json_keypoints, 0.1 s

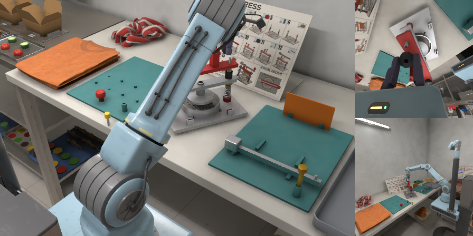R 668 126 1064, 0 -2 -100, -65 -76 1, 29. Base. Camera -248 -421 1580, 62 51 -59, 63 -78 -2
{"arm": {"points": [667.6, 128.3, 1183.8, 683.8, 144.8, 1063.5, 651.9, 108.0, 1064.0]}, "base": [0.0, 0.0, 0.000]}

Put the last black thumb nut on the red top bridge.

{"arm": {"points": [668.7, 139.7, 1183.5, 681.0, 138.0, 1063.7, 665.2, 125.8, 1063.9]}}
